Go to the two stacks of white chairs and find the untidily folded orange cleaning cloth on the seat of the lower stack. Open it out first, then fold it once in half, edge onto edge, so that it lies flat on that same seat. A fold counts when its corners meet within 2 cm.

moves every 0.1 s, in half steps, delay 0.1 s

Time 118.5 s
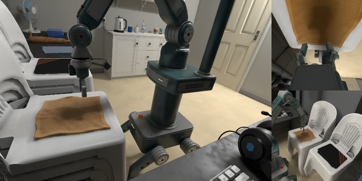C526 R460567372503600493459508591051

R563480434508504502500
R557482442507504504500
R543486458505504503500
R530490471504502502500
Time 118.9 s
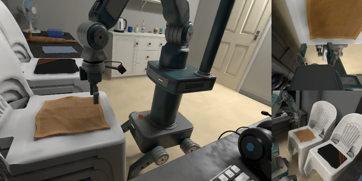C526 R472564360500600499462501592055

R516492484
hold
hold
hold
hold
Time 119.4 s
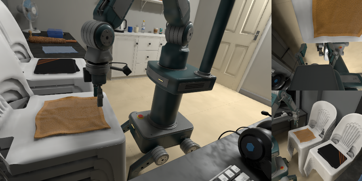C526 R475563357500600500462500593055

R506510501500502500497
R512524499500502500490
R515542497500502500500
R519554494500502500490
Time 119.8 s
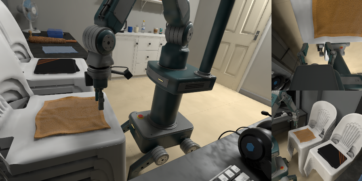C526 R477569356500600500463500593045

R522564496500504500500
R522566496500504500497
R515560497
R507552499
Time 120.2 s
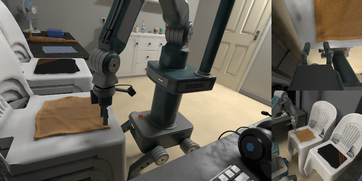C526 R481582355500600501466499594036

R504538502
R503524504497500501489
R499508506
R498502512500500500483
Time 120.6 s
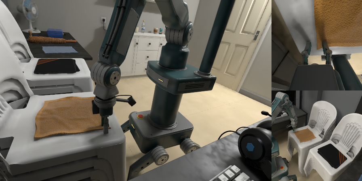C526 R481589355500600500466500594027

R497502514
R497502514498500499481
R497504514
R498504512
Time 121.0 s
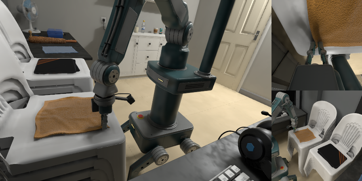C526 R480589358500600500466500594003

R499504511
hold
hold
hold
R501490507
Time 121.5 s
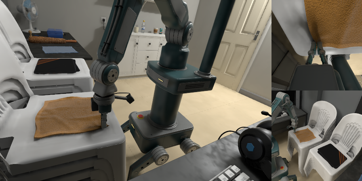C526 R479589358500600499466501594003

R500474513
R495450518
R491430525
R488424535
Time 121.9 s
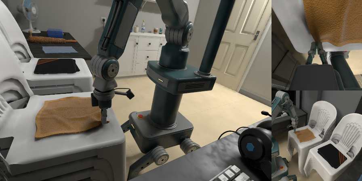C526 R478582361500600499466501594003

R484430546498500499500
R479446559493500496500
R476466569487500495500
R474494573482500495500
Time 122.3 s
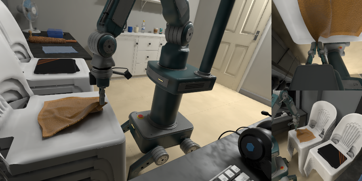C526 R474569372502600495466505594003

R474518573481500494500
R478528565481500492500
R482528554483500493500
R487522541486498497500
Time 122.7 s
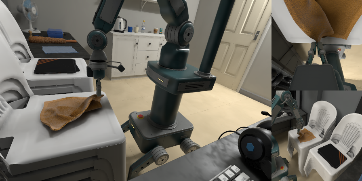C526 R469573385507598483466518592003

R492512527489498499500
R497504514
hold
hold
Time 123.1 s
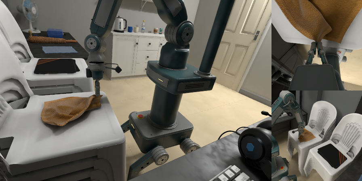C526 R467576391509597476466526590003

hold
R506488489504500500500
R512480477508498502500
R518470462513498505500
